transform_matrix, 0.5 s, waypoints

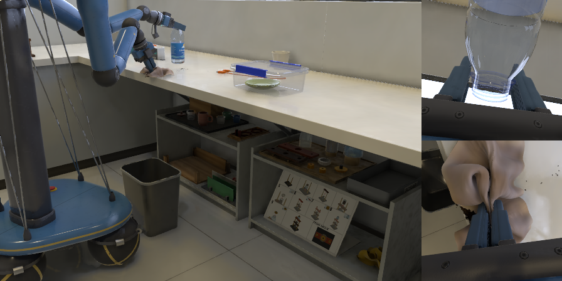R 501 -130 771, 44 -15 -89, 83 -31 46, 8. L 865 -30 937, 84 -42 -34, 44 90 0, 55. Base. Camera -976 -1330 1091, 81 49 -33, 52 -86 0
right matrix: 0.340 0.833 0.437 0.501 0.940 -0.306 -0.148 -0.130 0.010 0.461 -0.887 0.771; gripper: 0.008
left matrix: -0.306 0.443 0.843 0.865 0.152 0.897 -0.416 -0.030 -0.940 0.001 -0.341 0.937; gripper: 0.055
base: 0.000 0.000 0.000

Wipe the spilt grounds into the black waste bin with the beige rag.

right matrix: 0.348 0.840 0.417 0.446 0.937 -0.313 -0.153 -0.110 0.001 0.444 -0.896 0.765; gripper: 0.004
left matrix: -0.305 0.443 0.843 0.866 0.152 0.897 -0.416 -0.030 -0.940 0.002 -0.341 0.937; gripper: 0.052
